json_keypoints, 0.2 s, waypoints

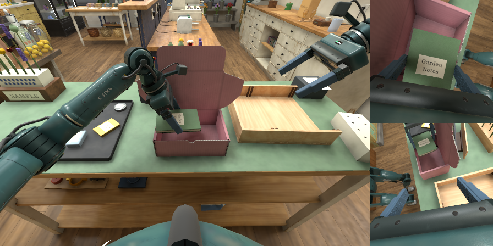R 496 -281 258, 6 70 -71, 100 -9 0, 110. L 508 24 117, 2 -43 -90, -100 -8 2, 103. Base. Head 0 42. Camera 113 0 455, 74 0 -67, 0 -100 0
{"right": {"points": [488.9, -365.2, 342.6, 431.5, -275.0, 257.8, 561.0, -286.2, 257.9]}, "left": {"points": [505.1, 75.8, 225.5, 446.4, 19.2, 118.1, 568.7, 29.3, 116.0]}, "base": [0.0, 0.0, 0.000], "head": [0.001, 0.739]}

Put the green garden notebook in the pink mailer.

{"right": {"points": [488.9, -365.3, 342.9, 431.4, -275.0, 258.2, 561.0, -286.2, 258.3]}, "left": {"points": [511.9, 34.7, 224.8, 455.7, -18.7, 117.2, 568.8, -16.2, 116.3]}, "base": [-0.1, -0.2, 0.000], "head": [0.004, 0.739]}
